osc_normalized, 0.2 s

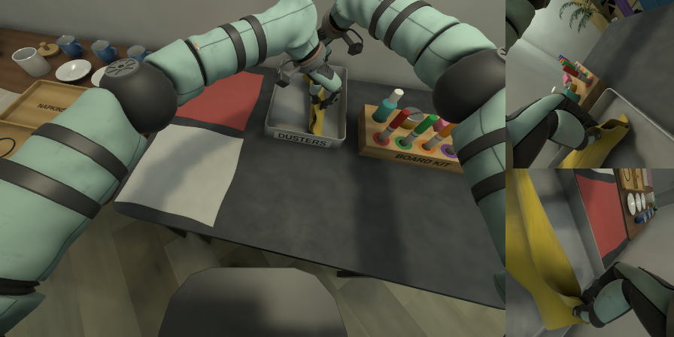R 746 -188 88, 35 -39 -85, 21 92 -33, 1, tips 14 21 104, 17 33 102, 4 36 104. L 569 -166 93, 13 -3 -99, 23 97 0, 0, tips 12 -34 103, 17 -46 105, 4 -45 104. Base. Head 0 49. Camera 183 -1 468, 48 0 -88, 0 -100 0

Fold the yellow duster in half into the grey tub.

[0.010, 0.066, -0.034, 0.051, -0.034, 0.012, 1.00, 0.000, 0.000, 0.000, 0.000, 0.000, 0.000, 0.000, 0.000, 0.000, 0.016, 0.065, -0.042, -0.004, 0.011, 0.000, 1.00, 0.000, 0.000, 0.000, 0.000, 0.000, 0.000, 0.000, 0.000, 0.000, 0.000, 0.000, 0.000, 0.000, 0.000]
